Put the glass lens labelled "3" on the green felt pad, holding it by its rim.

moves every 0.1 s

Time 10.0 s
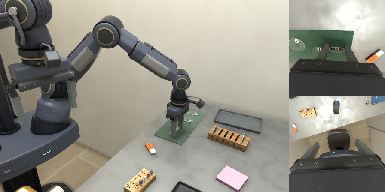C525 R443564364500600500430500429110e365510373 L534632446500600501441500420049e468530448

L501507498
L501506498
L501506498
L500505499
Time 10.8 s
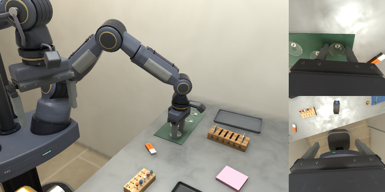C525 R443564364500600500430500429110e365510373 L535636445500600501441500420049e470533447

hold
L499499500500500499509
hold
hold
hold
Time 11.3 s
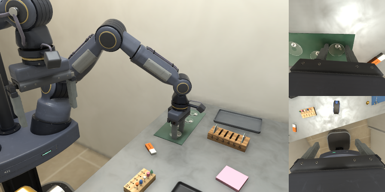C525 R443564364500600500430500429110e366510373 L535636445500600501441501420053e470532447

hold
hold
L499494500
L499486500
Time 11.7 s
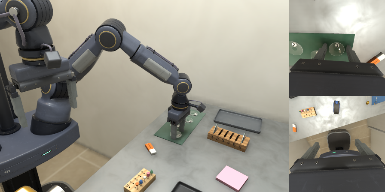C525 R443564364500600500430500429110e366510373 L535635445500600500441501420058e470532447

L499474500
L498461500
L498455500
L498457500
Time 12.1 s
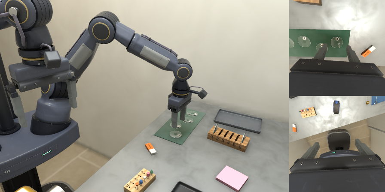C525 R443564364500600500430500429110e365510373 L534620445501600500441501420058e465526449

L499465500
L499474500
L499484500
hold
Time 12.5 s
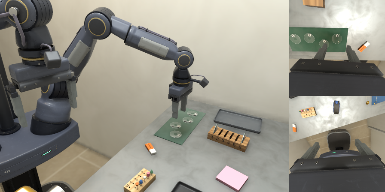C525 R443564364500600500430500429110e366510373 L535610445500600500441501420058e461523451

hold
L499499500
hold
hold
